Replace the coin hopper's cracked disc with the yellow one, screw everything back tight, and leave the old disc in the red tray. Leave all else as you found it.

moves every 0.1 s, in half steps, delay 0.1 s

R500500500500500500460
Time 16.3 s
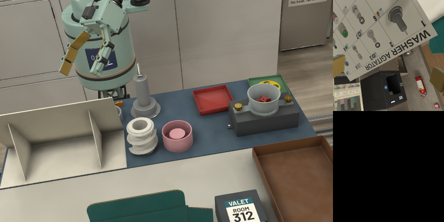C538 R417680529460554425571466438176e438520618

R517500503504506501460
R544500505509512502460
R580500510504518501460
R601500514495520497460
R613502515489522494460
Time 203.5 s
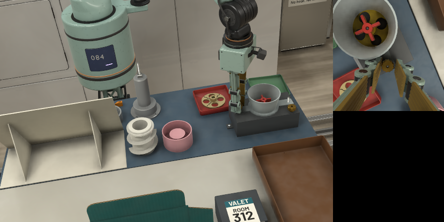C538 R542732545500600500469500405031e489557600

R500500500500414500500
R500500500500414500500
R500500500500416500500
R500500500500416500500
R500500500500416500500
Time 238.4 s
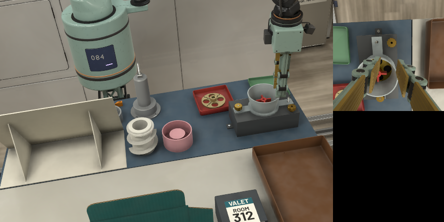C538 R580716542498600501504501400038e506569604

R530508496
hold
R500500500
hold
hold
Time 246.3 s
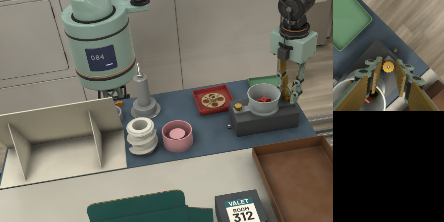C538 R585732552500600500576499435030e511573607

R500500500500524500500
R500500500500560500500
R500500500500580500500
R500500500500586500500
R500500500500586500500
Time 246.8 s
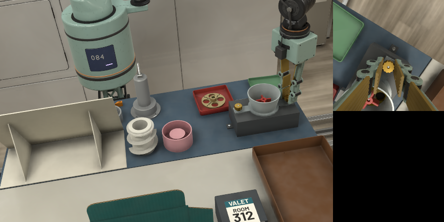C538 R585732552500600500536500407025e511573607

R500500500500584500500
R500500500500584500500
R500500500500584500500
R498500500500584500500
R498500500500582498510
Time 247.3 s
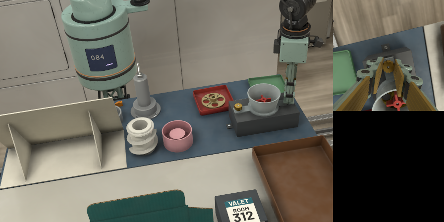C538 R585732552500600499462499408025e512574607

R498500502500548500505
R500500502500502500500
R500500500500458500500
R500500500500430500500
R500500500500418500500
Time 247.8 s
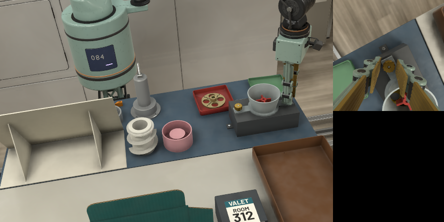C538 R585732552500600499467499406035e511573607

R500500500500416500500
R500500500500416500500
R500500500500416500500
R500500500500416502500
R500500500500416500500
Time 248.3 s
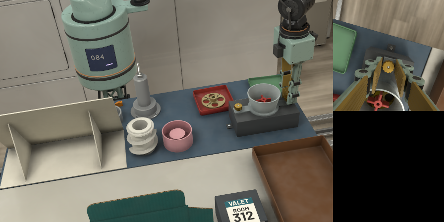C538 R585732552500600500541500409030e511573607

R500500500500414500500
R500500500500428500487
R500500500500470500500
R500500500500516500500
R500500500500556500500
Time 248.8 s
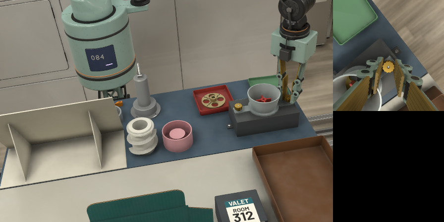C538 R585732552500600500574500432025e511573607

R500500500500576500500
R500500500500584500500
R500500500500586500490
R500500500500584500500
R500500500500584500500
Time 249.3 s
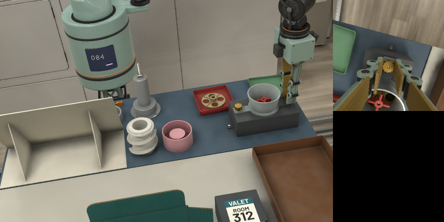C538 R585732552500600500510500400025e511573607

R500500500500584500500
R500500500500584500500
R500500502500584500500
R500500502500564500500
R500500502500530500500
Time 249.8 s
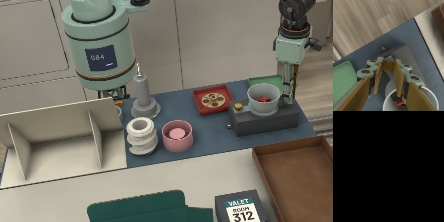C538 R585732552500600499442499418025e511574607

hold
R500500502500500500500
hold
R500500502500500500510
R500500502500492500506
R500500502500480500500
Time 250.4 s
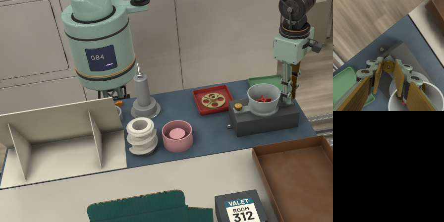C538 R585732552500600499441500420035e512574607

R500500500500458500500
R500500498500434500500
R500500498500420500500
R500500500500416500500
R500500500500416500500
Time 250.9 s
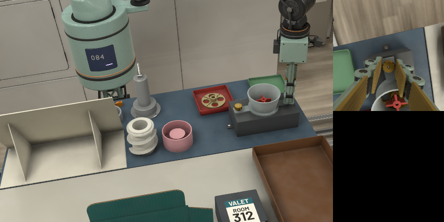C538 R585732552500600500494500400031e511573607

R500500500500416500500
R500500500500416500500
R500500500500416500500
R500500500500416500500
R500500500500422500486
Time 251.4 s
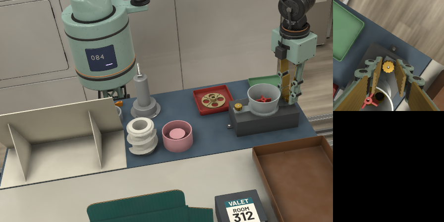C538 R585732552500600500564500424031e511573607

R500500500500462500500
R500500500500508500500
R500500500500548500500
R500500500500572500500
R500500500500584500500
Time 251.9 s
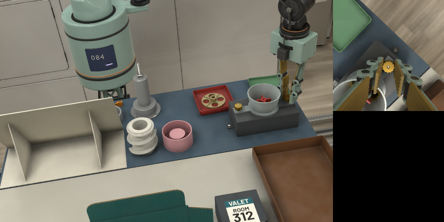C538 R585732552500600500556500417025e511573607

R500500500500586500500
R500500500500584500500
R500500500500584500500
R500500500500584500500
R500500500500584500500
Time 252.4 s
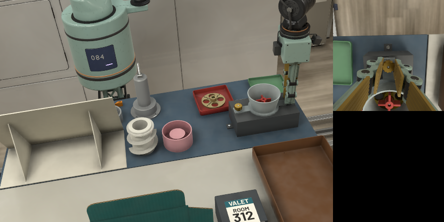C538 R585732552500600500482500402025e511574607

R500500500500584500500
R500500502500564500510
R500500502500520500506
R500500502500476500500
R500500500500440500500
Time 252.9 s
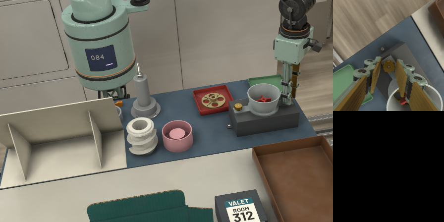C538 R585732552500600499450499414031e512574607

R500500498500422500500
R500500498500416500500
R500500500500416500500
R500500500500414500500
R500500500500414500500
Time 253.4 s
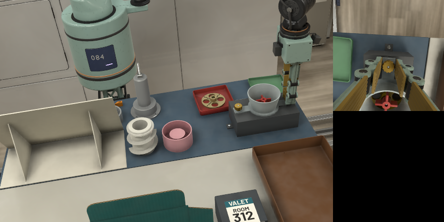C538 R585732552500600500521500402031e511574607

R500500500500416500500
R500500500500416500500
R500500500500420500486
R500500500500452500500
R500500500500498500500
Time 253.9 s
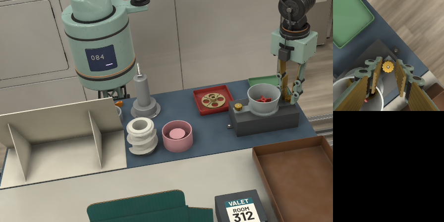C538 R585732552500600500577500436031e511574607

R500500500500542500500
R500500500500568500500
R500500500500582500500
R500500500500584500500
R500500500500586500500
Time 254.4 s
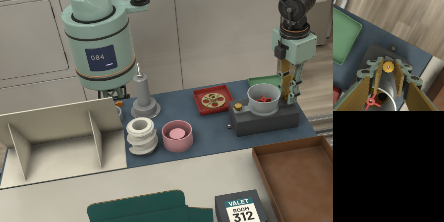C538 R585732552500600500531500405025e511574607

R500500500500584500500
R500500500500584500500
R500500500500584500500
R500500502500584500500
R500500502500570500510
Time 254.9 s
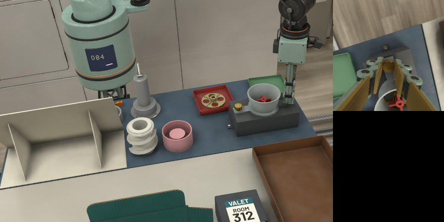C538 R585732552500600500456500410025e511574607

R500500502500530500506
R500500502500486500500
R500498500500446500500
R500500498500424500500
R500500498500416500500
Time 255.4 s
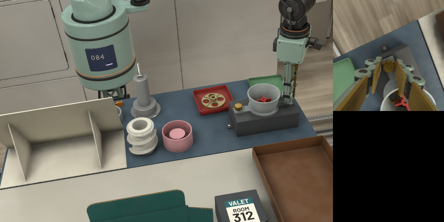C538 R585732552500600500472500404031e511574607

R500500500500414500500
R500500500500414500500
R500500500500416500500
R500502500500416500500
R500500500500416500500
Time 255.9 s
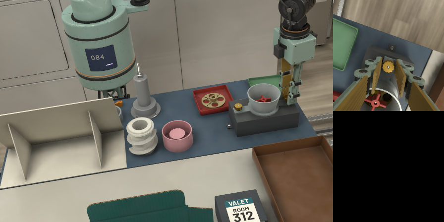C538 R585732552500600500547500412031e511574607

R500498500500416500486
R500500500500444500500
R500500500500488500500
R500500500500534500500
R500500500500566500500
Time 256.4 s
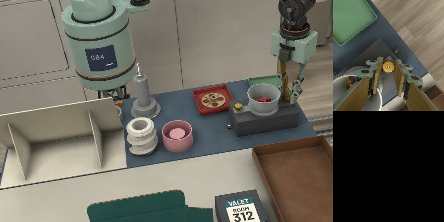C538 R585732552500600500571500429026e511574607

R500500500500582500500
R500500500500584500500
R500500500500584500500
R500500500500584500500
R500500500500584500500
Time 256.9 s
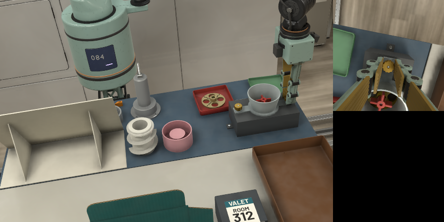C538 R585732552500600500504500400025e511574607

R500500500500584500500
R500500502500584500500
R500500502500578500500
R500500502500550500500
R500500502500520500500
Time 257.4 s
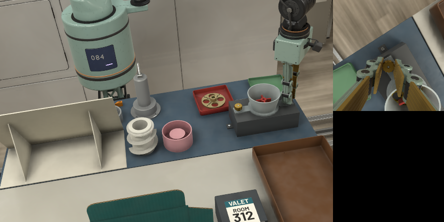C538 R585732552500600500441500419025e511574607

hold
hold
R500500502500488500510
R500500502500472500505
R500500502500448500500
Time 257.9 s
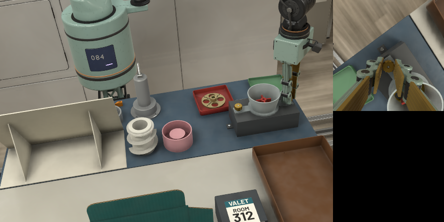C538 R585732552500600500446500416032e511574607

R500500500500426500500
R500500500500416500500
R500500500500416500500
R500500500500416500500
R500500500500416500500
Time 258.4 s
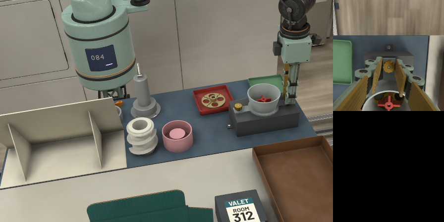C538 R585732552500600500515500401031e511574607

R500500500500416500500
R500500500500416500500
R500500498500416500500
R500500500500436500486
R500500500500480500500
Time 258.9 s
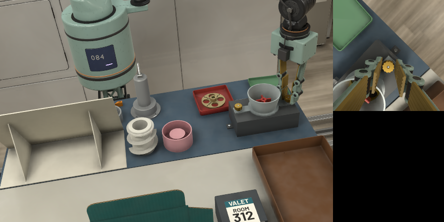C538 R585732552500600500576500435031e511574607

R500500500500524500500
R500500500500560500500
R500500500500578500500
R500500500500586500500
R500500500500586500500
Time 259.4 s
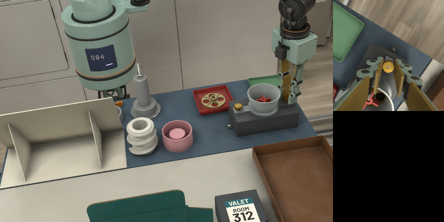C538 R585732552500600500537500407025e511574607

R500500500500584500500
R500500500500584500500
R500500500500584500500
R498500500500584500500
R498500502500582500510
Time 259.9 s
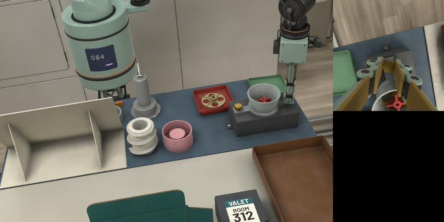C538 R585732552500600500462500407025e511574607

R498500502500548500505
R500500502500502500500
R500500500500458500500
R500500500500430500500
R500500500500418500500
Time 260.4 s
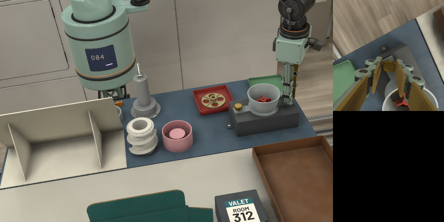C538 R585732552500600500467500406031e511573607

R500500500500416500500
R500500500498416500500
R500500500498416500500
R500500500500416500500
R500500500500416500500
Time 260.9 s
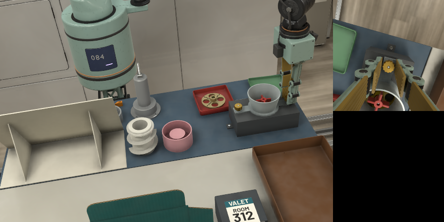C538 R585732552500600500541500409031e511573607

R500500500500416500500
R500500500500428500486
R500502498500470500500
R500500500500516500500
R500498502500554500500
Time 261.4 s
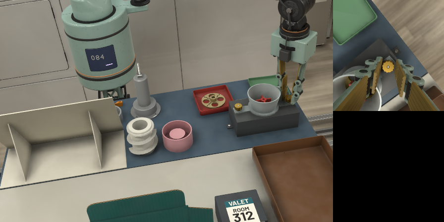C538 R585733552500600500573500432025e511574607

R502498500500574500500
R500498500500584500500
R500498500500586500500
R500498500500586500500
R500498500500584500500
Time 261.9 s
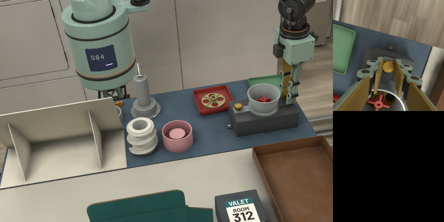C538 R585733552500600500510500400025e511574607

R500498500500584500500
R500498502500584500500
R500498502500584500510
R500498502500556500506
R500498500500512500500
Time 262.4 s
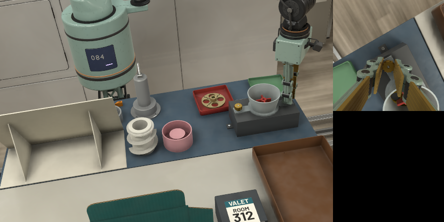C538 R585733552500600500444500417027e512574607

R500498500500466500500
R500502500500434500500
R500502500500420500500
R500500500500416500500
R500500500500416500500
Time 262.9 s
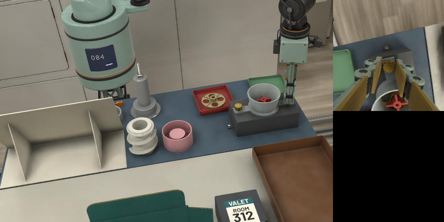C538 R585732552500600500493500400031e512574607

R500500500500414500500
R500500500500416500500
R500500500500416500500
R500500500500416500500
R500500500500424500486
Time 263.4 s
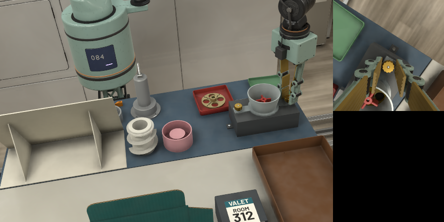C538 R585732552500600500564500424031e511574607

R500500500500462500500
R500500500500506500500
R500500500500548500500
R500500500500572500500
R500500500500584500500
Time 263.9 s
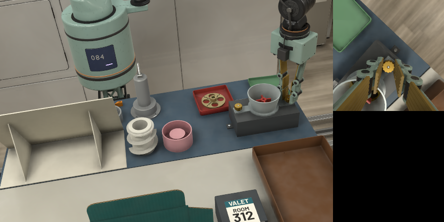C538 R585732552500600500556500417025e511574607

R500500500500586500500
R500500500500584500500
R500500500500584500500
R500500500500584500500
R500500500500584500500
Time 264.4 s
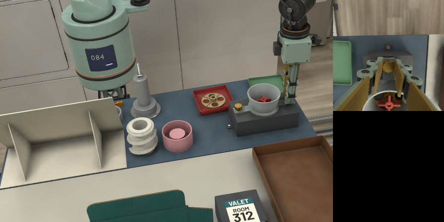C538 R585732552500600500483500402025e512574607

R500500500500584500500
R500500502500570500500
R500500502500538500500
hold
hold
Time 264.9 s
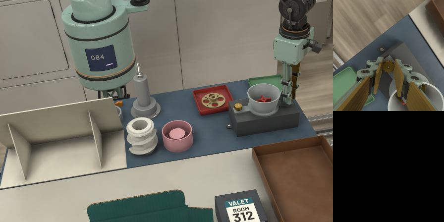C538 R585732552500600500439500420025e512574607

R500500502500488500510
R500500502500472500506
R500500502500446500500
R500500502500426500500
R500500502500416500500
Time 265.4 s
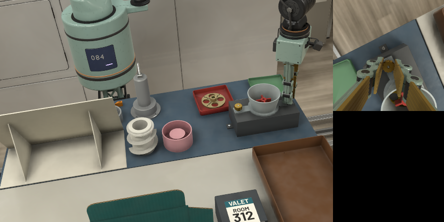C538 R585732552500600500469500405027e511574607

R500500500500414500500
R500500500500414500500
R500500500500414500500
R500500500500416500500
R500500500500416500500
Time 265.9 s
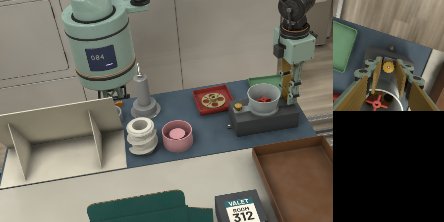C538 R585732552500600500544500410031e511573607

R500500500500416500500
R500500500500436500486
R500500500500478500500
R500500500500524500500
R500500500500560500500
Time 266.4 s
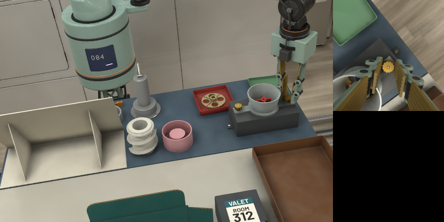C538 R585732552500600500572500431026e511574607

R500500500500580500500
R500500500500586500500
R500500500500586500500
R500500500500584500500
R500500500500584500500
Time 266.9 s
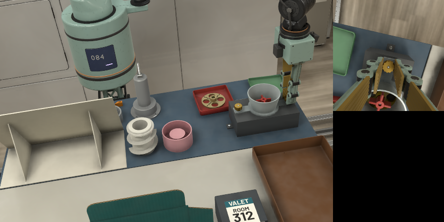C538 R585732552500600500507500400025e511574607

R500500500500584500500
R500500500500584500500
R500500502500582500510
R500500502500548500506
R500500502500502500500
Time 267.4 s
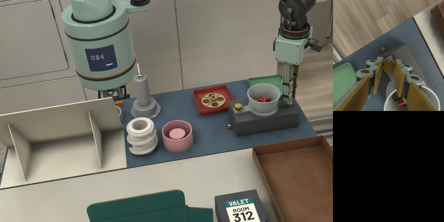C538 R585733552500600500443500418035e512574607

R500500498500458500500
R500500498500432500500
R500500500500418500500
R500500500500414500500
R500500500500414500500
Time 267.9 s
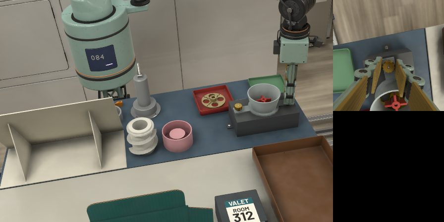C538 R585733552500600500497500400031e512574607

R500500500500416500500
R500500500500416500500
R500500500500416500500
R500500500500416500500
R500500500500430500486
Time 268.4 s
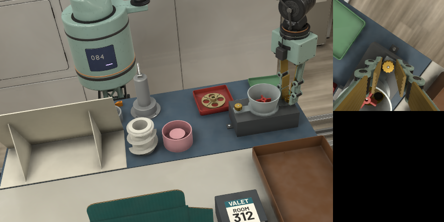C538 R585733552500600500567500426031e511574607

R500500500500470500500
R500500500500516500500
R500500500500554500500
R500500500500576500500
R500500500500584500500
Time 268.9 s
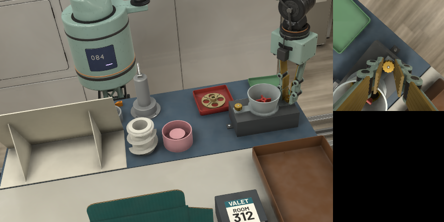C538 R585733552500600500553500415025e511574607

R500500500500586500500
R500500500500586500490
R500500500500584500500
R500500500500584500500
R500500500500584500500
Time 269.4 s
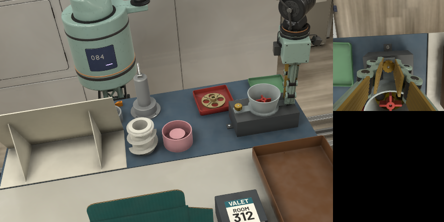C538 R585733552500600500479500402025e512574607

R500500502500584500510
R500500502500556500506
R500500502500512500500
R500500500500466500500
R500500498500434500500
